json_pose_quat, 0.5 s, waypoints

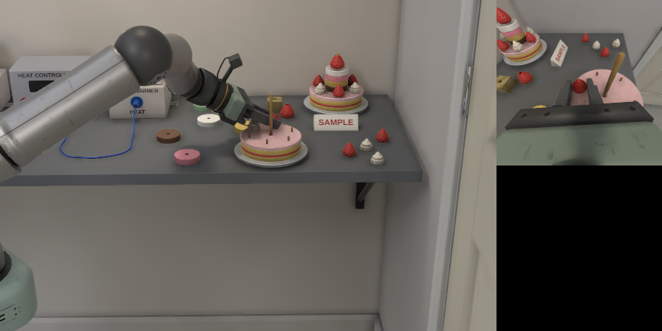R 780 -14 61, 73 -48 -49, -55 -84 0, 28. Camera -398 -1152 733, 63 65 -43, 72 -70 -1
{"arm": {"position": [0.780, -0.014, 0.061], "rotation": [0.145, 0.828, -0.247, 0.482], "gripper": 0.028}}

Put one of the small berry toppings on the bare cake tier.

{"arm": {"position": [0.779, -0.014, 0.064], "gripper": 0.033}}
